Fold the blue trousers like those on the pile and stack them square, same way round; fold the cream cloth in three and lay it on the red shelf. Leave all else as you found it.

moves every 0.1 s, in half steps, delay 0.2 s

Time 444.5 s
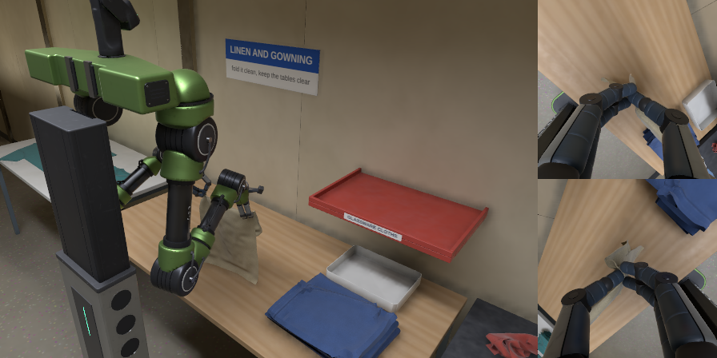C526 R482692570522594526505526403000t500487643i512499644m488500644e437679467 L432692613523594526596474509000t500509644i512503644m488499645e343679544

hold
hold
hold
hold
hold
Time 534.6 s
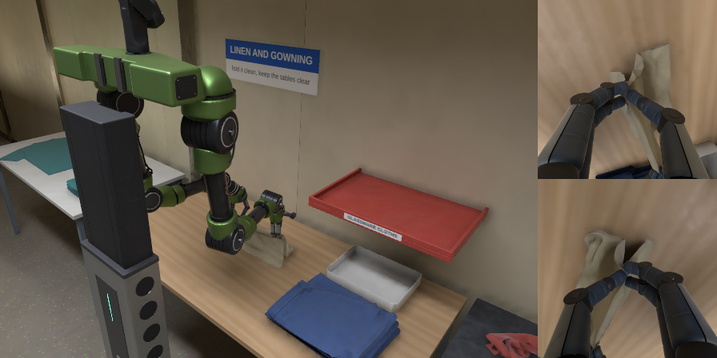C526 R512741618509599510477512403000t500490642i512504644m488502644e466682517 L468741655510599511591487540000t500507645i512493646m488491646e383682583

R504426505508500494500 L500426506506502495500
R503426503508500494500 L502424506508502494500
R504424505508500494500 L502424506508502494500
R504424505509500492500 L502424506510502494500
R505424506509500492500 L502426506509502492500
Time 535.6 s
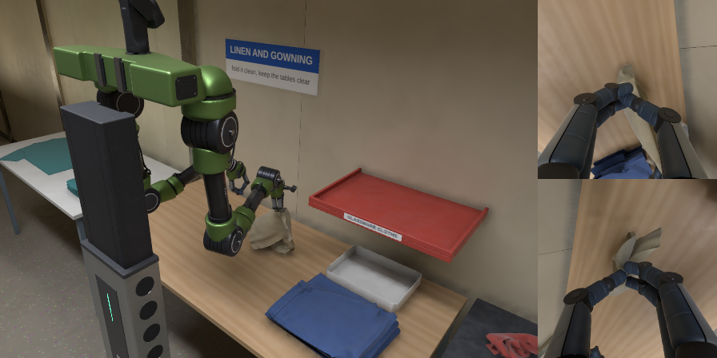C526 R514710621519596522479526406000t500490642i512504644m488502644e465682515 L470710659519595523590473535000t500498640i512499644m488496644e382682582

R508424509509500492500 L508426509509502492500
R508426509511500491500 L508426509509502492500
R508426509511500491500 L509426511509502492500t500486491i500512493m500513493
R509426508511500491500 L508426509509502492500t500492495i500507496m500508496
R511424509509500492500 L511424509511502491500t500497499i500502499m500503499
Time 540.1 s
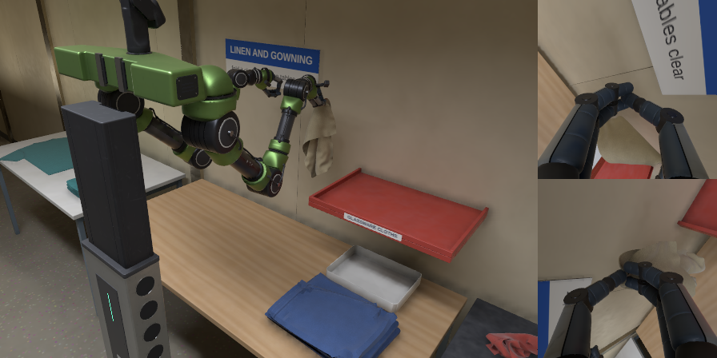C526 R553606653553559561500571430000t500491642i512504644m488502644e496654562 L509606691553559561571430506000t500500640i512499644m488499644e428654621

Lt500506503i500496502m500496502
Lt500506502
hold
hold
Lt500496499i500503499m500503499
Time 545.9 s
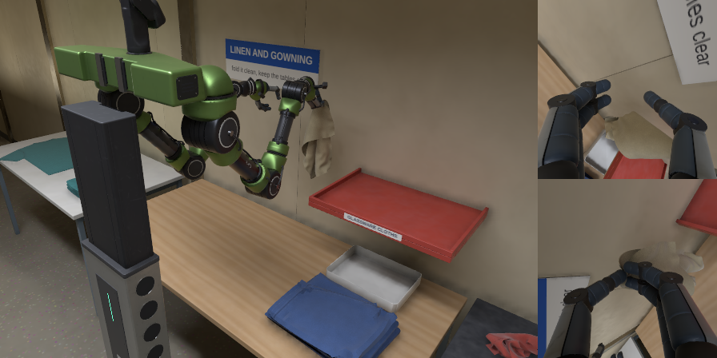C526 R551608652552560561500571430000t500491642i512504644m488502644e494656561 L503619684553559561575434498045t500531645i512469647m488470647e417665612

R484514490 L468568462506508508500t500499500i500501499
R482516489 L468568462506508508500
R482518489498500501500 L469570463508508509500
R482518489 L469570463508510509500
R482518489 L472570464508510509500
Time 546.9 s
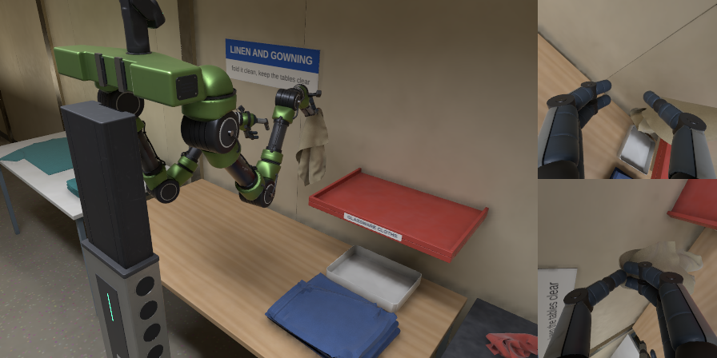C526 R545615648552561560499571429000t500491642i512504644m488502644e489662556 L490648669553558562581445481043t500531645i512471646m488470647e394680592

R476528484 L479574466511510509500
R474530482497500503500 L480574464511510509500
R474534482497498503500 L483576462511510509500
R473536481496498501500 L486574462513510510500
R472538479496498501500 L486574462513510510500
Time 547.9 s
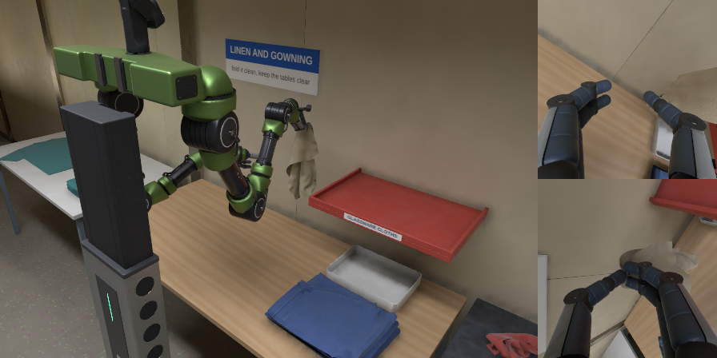C526 R534630642549565558497567426000t500491642i512504644m488502644e480671545 L484679655555554564583460462043t500531645i512471646m488470647e373683574

R471544478495500504500 L496574459513510510500
R471544478 L496574459515510511500
R471542478495500504500 L498572460516512513500
R472540479494498502500 L498572457516514513500
R474538482 L501572457518512511500
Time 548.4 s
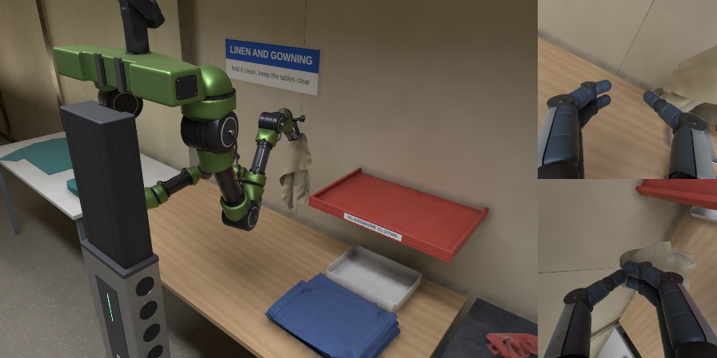C526 R528639638548568556496565424000t500491642i512504644m488502644e475675538 L483695647556551565583471452043t500531645i512471646m488470647e366682570

R476536484496498501500 L504572455516512510500
R477534483 L504572455516510510500
R477532483497500503500 L505570454518510509500
R480530486497500503500 L508564454518510509500
R481526487 L509556455518510509500
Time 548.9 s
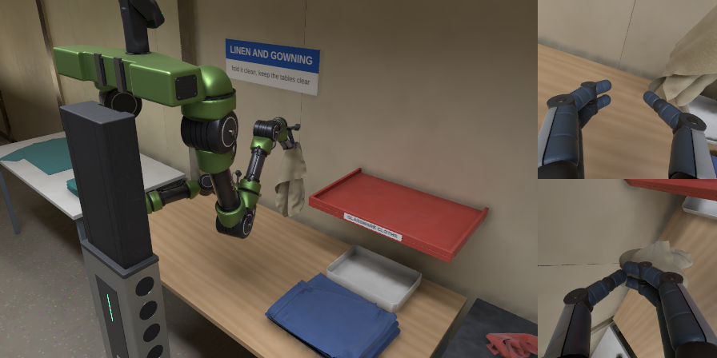C526 R523648634547570554496563422000t500491642i512504644m488502644e471678531 L484710638557548567580484443043t500531645i512471646m488470647e362681569

R487518490497498500500 L513542463516510507500
R491510492497498500500 L514530470514508507500
R496504495 L510516481510506505500
R497500497498500501500
hold
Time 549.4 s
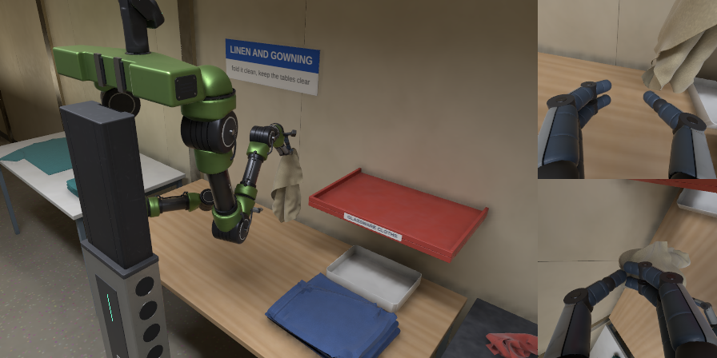C526 R520652632546572553496561421000t500491642i512504644m488502644e469679528 L486720630559543568577495437043t500531645i512471646m488470647e361681570

R499498498
hold
hold
hold
hold
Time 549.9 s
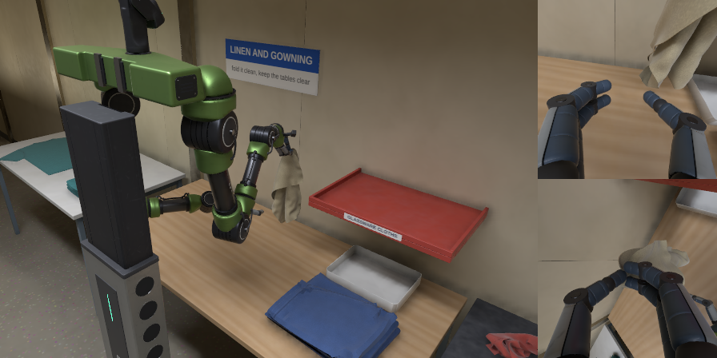C526 R520652632545572552495561421000t500491642i512504644m488502644e470679529 L487721630559543568576497436043t500531645i512471646m488470647e361681571

L500500500
hold
hold
hold
hold
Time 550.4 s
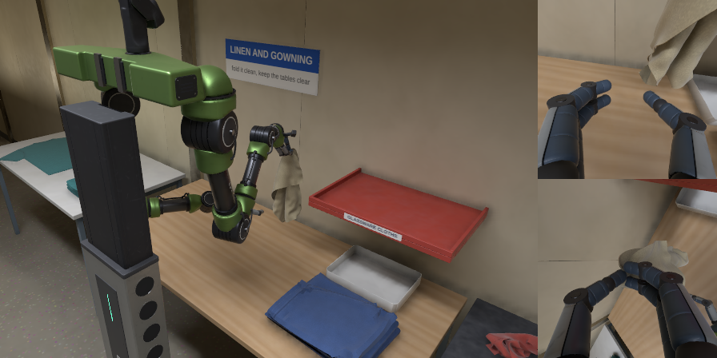C526 R520652632545572552495561421000t500491642i512504644m488502644e470679529 L487721630559543568576497436043t500531645i512471646m488470647e362682571

hold
hold
hold
hold
hold
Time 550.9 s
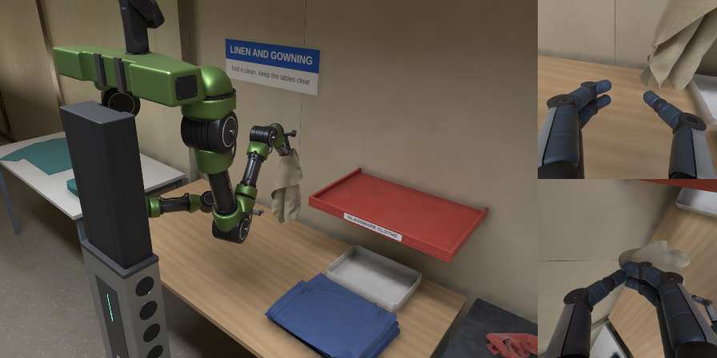C526 R520652632545572552495561421000t500491642i512504644m488502644e470679529 L487721630559543568576497436043t500531645i512471646m488470647e362682571

hold
hold
hold
hold
hold
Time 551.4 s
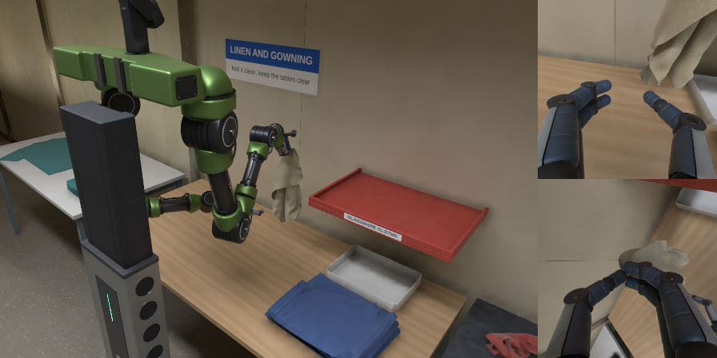C526 R520652632545572552495561421000t500491642i512504644m488502644e470679529 L487721630559543568576497436043t500531645i512471646m488470647e362682571

hold
hold
hold
hold
hold
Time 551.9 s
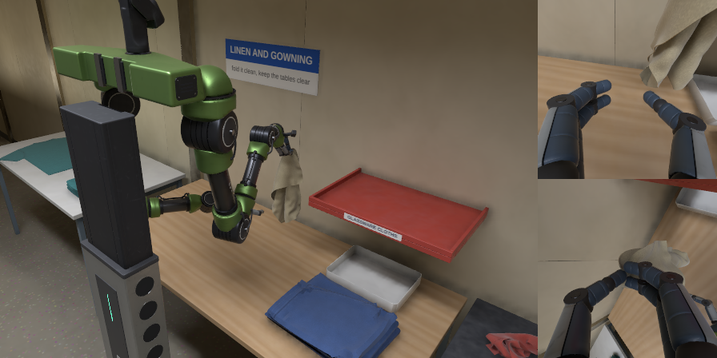C526 R520652632545572552495561421000t500491642i512504644m488502644e470679529 L487721630559543568576497436043t500531645i512471646m488470647e362682571

hold
hold
hold
hold
hold
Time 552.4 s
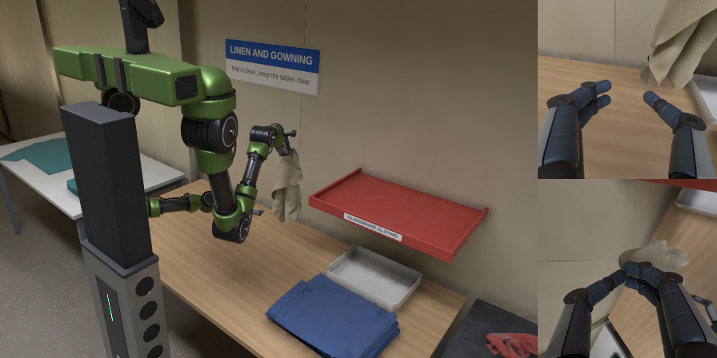C526 R520652632545572552495561421000t500491642i512504644m488502644e470679529 L487721630559543568576497436043t500531645i512471646m488470647e362682571

hold
L503498500502502499500
L510498502505504496500
L516498507508508494500
L522496510511510491500
L524494513512512490500
L529494515514514488500
L530492517514516486500
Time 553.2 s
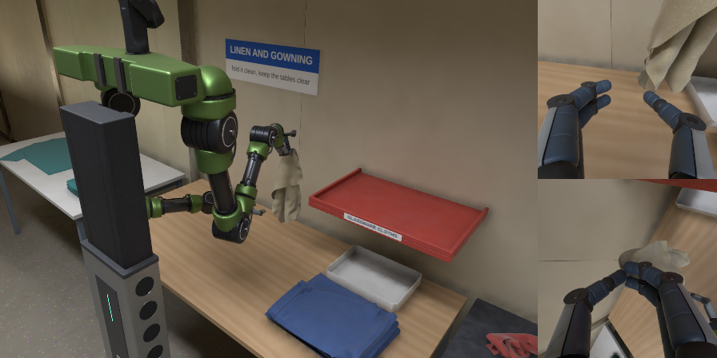C526 R520652632545572552495561421000t500491642i512504644m488502644e470679529 L490721631564538567573497432043t500531645i512471646m488470647e365682571

L533492517514516486500
L531492518515516487500
L533492517515516487500
L529494515514514488500
L527494514512514490500
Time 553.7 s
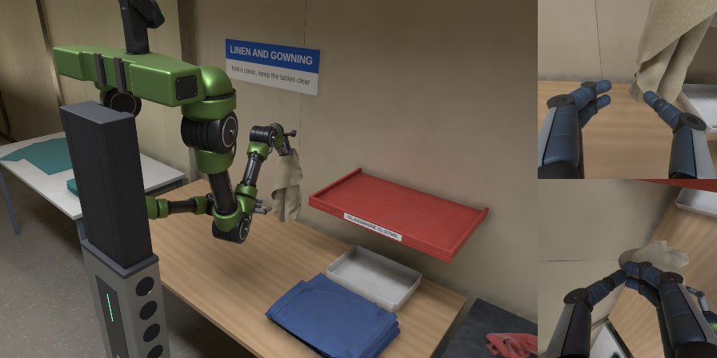C526 R520652632545572552495561421000t500491642i512504644m488502644e470679529 L497719635574525563565498424043t500531645i512470646m488470647e371683574

L520494512511510491500
L516494510509508492500
hold
hold
hold
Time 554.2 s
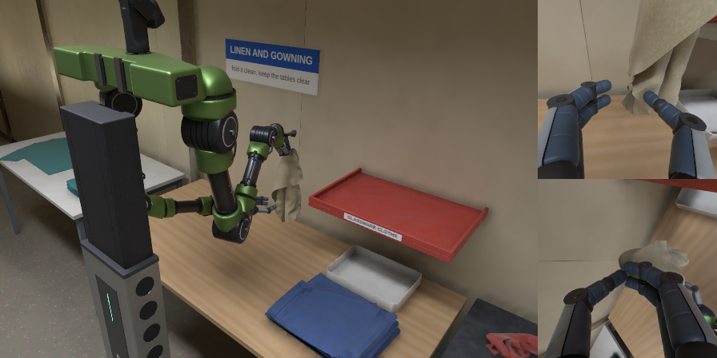C526 R520652632545572552495561421000t500491642i512504644m488502644e470679528 L502718638580514558559500419043t500531645i512470646m488470647e377683577

hold
hold
hold
hold
hold
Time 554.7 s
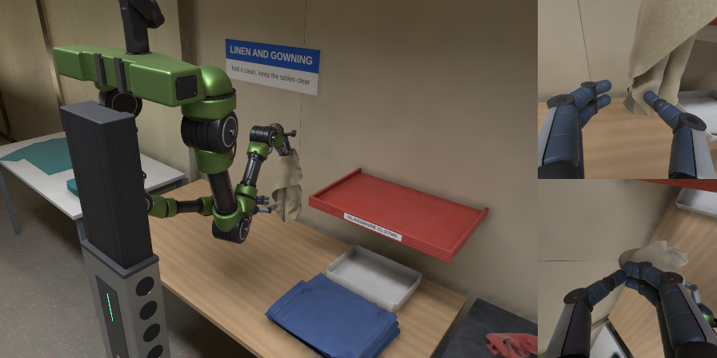C526 R520652632545572552495561421000t500491642i512504644m488502644e469679528 L502718638581514558558500419043t500531645i512470646m488470647e377683577

hold
hold
hold
hold
hold
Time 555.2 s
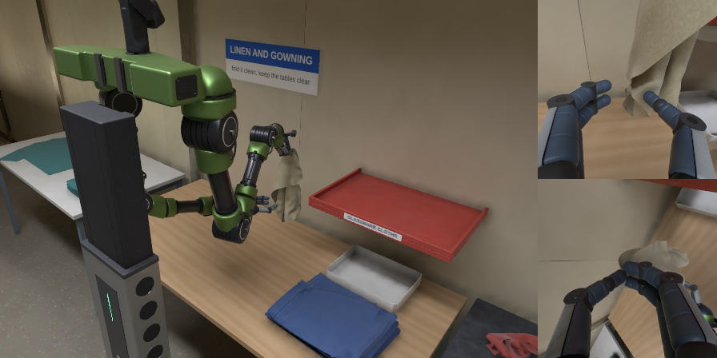C526 R520652632545572552495561421000t500491642i512504644m488502644e470679528 L502718638580514558558500419043t500531645i512470646m488470647e377683577

hold
hold
hold
L497500500
L493502501500502500500
L490504503
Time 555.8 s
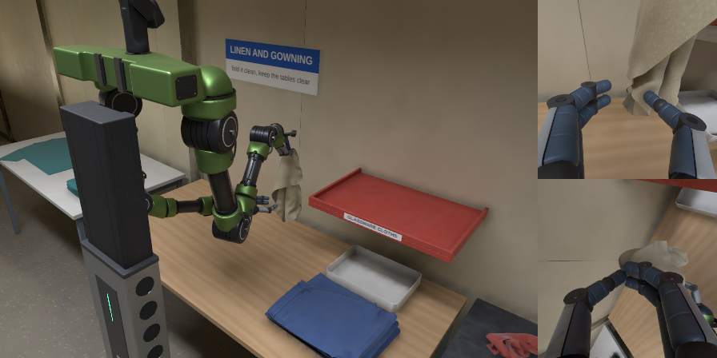C526 R520652632545572552495561421000t500491642i512504644m488502644e470679528 L502718638580514558558500419043t500531645i512470646m488470647e377683577

L485506505
L484506509
L481508511
L483508514
L487508516
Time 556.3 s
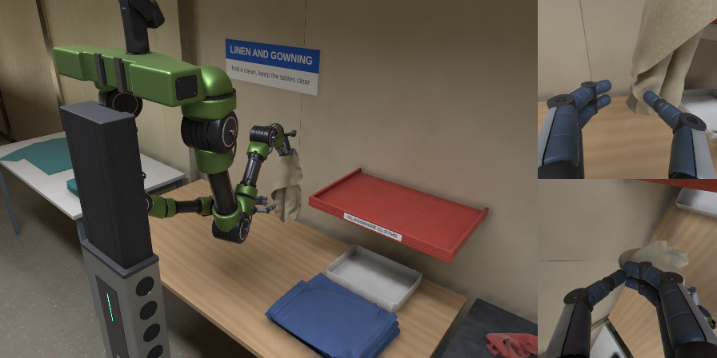C526 R520652632545572552495561421000t500491642i512504644m488502644e470679528 L500719640581514557558500418043t500531645i512470646m488470647e376683577

L494506521
L501504523
L507504520
L513504518
L517500514
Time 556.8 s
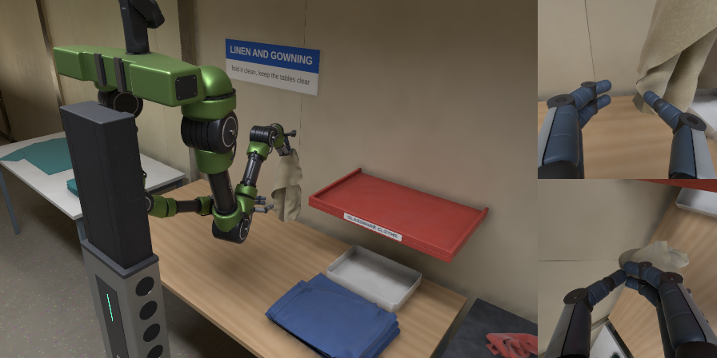C526 R520652632545572552495561421000t500491642i512504644m488502644e470679528 L499721644581514557558500418043t500531645i512470646m488470647e378683578

L521500509
L523498502
L522498495
L521500490
L522498489
